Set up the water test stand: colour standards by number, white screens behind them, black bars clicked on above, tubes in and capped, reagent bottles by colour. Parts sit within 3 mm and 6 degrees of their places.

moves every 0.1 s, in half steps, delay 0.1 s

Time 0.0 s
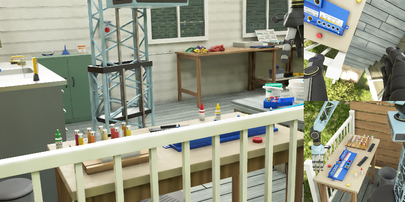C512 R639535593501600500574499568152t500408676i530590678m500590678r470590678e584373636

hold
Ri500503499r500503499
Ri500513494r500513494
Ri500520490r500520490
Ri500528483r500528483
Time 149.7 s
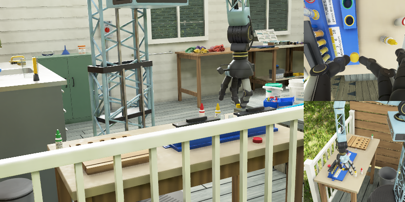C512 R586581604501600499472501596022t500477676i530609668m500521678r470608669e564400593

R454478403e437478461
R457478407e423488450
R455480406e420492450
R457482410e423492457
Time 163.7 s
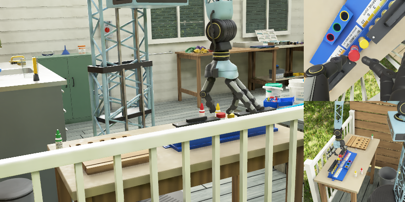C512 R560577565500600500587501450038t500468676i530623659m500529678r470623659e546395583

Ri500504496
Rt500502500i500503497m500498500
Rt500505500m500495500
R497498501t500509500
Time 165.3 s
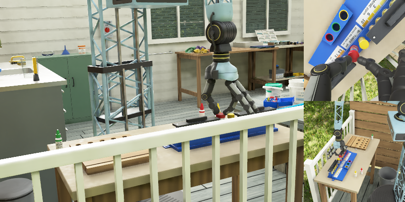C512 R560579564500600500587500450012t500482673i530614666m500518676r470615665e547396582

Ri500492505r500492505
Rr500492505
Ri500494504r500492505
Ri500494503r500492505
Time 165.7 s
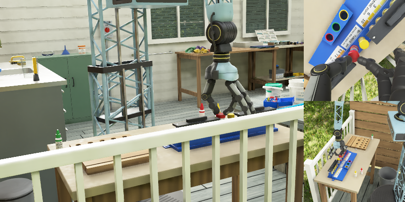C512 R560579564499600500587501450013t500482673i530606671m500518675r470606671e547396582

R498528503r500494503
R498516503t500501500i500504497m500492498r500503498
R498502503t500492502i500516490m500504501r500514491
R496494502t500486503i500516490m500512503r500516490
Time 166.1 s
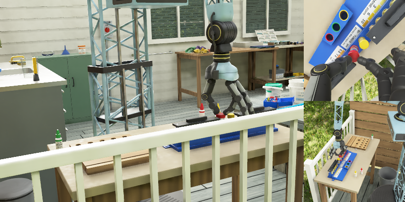C512 R560579564499600500587501450013t500482673i530603672m500518676r470602673e547396582

R495486504t500484503i500516489m500515503r500516489
R498472503t500487502i500512490r500514489
R496462500t500494500i500508493m500505500
R472464496t500498500m500501500
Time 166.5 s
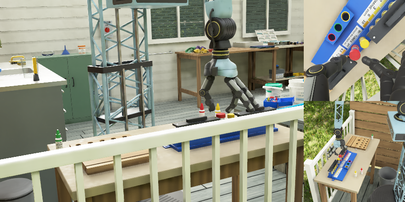C512 R559575565500600500587501450041t500467676i530622659m500531678r470621660e546393583

R437478496
R402492491t500501500
R379502490
R369506491499500497500
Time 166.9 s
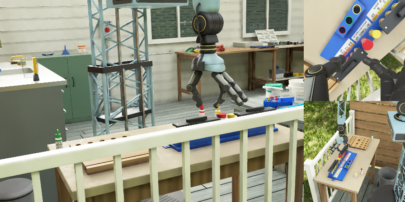C512 R545571563499600500587501450042t500466676i530625657m500531678r470624657e538387581

R366508492
R366508492
R367508490498500499500
R367506490
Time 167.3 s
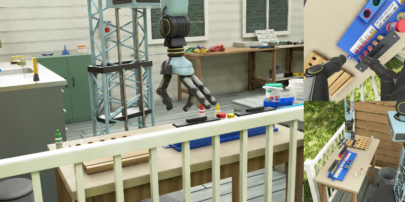C512 R517572562501600500587499450041t500467676i530625657m500531678r470624657e516388573

R364506491499500497500
R364508491
R367508490499502497500
R372506491
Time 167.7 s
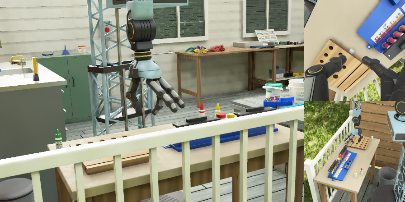C512 R489574559503600499587497451041t500467676i530625657m500531678r470624657e490389568

R373506492498500499500
R374506490498500499500
R376506491498500499500
R378506492498500499500
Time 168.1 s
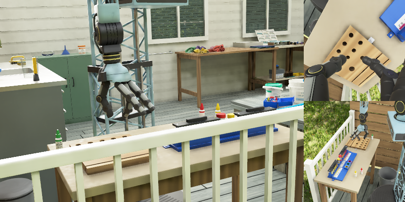C512 R462575557504600498587496450041t500467676i530625657m500531678r470624657e462390570

R380506491
R378506492499502497500e372516547
R376506491e377518553
R372508491498500499500e377522560
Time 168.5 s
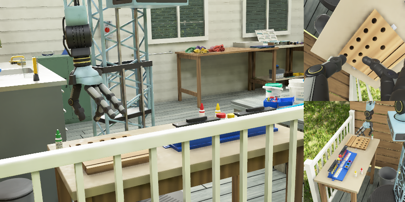C512 R438576556505600498587494450041t500467676i530625657m500531678r470624657e435393578

R373510492498500499500e384526565
R395514494498500499500
R430522494
R464522497
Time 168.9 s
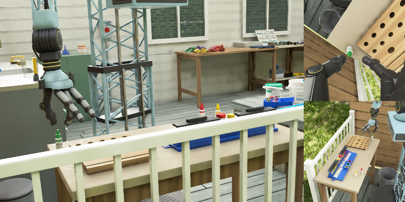C512 R413579554506600497587493451041t500467676i530625657m500531678r470624657e412399590

R488514500
hold
hold
hold
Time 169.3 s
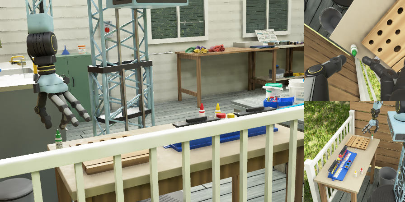C512 R411581554506600497587493450041t500467676i530625657m500531678r470624657e408402592

hold
R503516499t500502500m500498500
R503534499t500505500m500495500
R504544500t500505500m500495500
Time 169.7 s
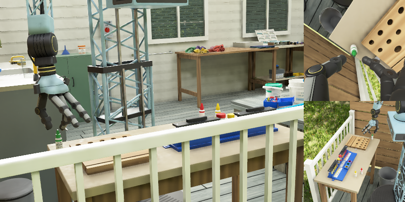C512 R411583554506600497587493450039t500468676i530625657m500530678r470624657e408403591

R503540499t500505500m500495500
R502528501t500505500m500495500
R499516502t500505500m500495500
R499508502t500505500m500495500
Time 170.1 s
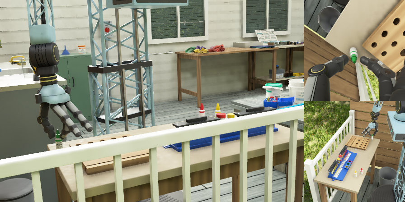C512 R411590554506600497587493450027t500473676i530625657m500524678r470624657e409410589

Rt500505500m500495500
Rt500505500m500495500
Rt500505500m500495500
Rt500505500m500495500
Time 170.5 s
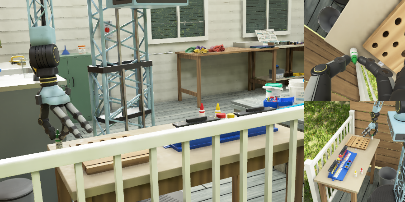C512 R411591554506600497587493450016t500479676i530625657m500518678r470624657e409411589

R502494501t500505500m500495500
R504474500t500502499m500496498
R515454502500498500500t500504498i500496504m500492496r500496504
R545442511500494500500t500507496i500493506m500487494r500493506
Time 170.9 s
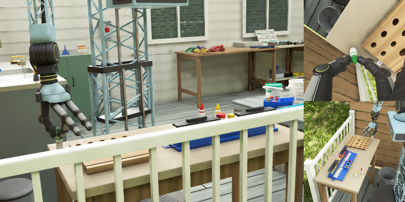C512 R412588554506600497587493451012t500481676i530625657m500516678r470625657e409409589

R580444519500490500500t500508497i500493506m500487495r500493506
R609460526500488500500t500508497i500492506m500487495r500492506
R623478530500488500500t500508497i500492506r500492506
R629492531501486498500i500492506r500492506
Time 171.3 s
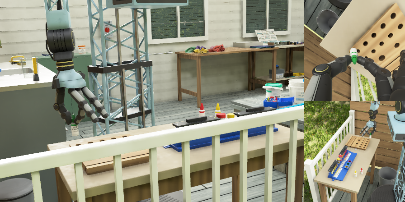C512 R429578558506600496590493457010t500482675i530616664m500515678r470616664e420397585

R627496530501484498500i500492505r500492505
R626498532502484501500i500492505r500492505
R628498533502482501500i500492505r500493505
R631498532500482500500i500492504r500492504
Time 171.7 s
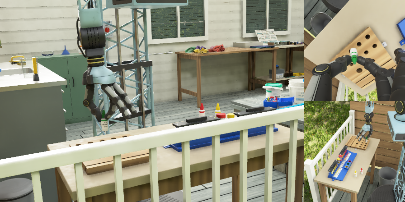C512 R456577564506600497594493467010t500482675i530606671m500515677r470606671e445393574

R626498532501480498500i500494503r500496502
R626500532501480498500i500496502r500500499
R626500532502480501500i500495502r500498501
R629498531502482501500r500496502
